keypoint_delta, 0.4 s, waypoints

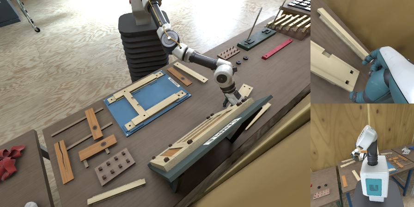R 368 681 473, 0 100 0, 76 0 -65, 46, tips 15 5 124, 15 88 125, 6 44 74, -10 41 65, -21 40 59. Base. Camera 1560, -5 79 61, 100 6 0

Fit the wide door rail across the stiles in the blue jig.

R500497500497500503504500497t500499500i500501500m500500500r500499500l500500500 B500500500
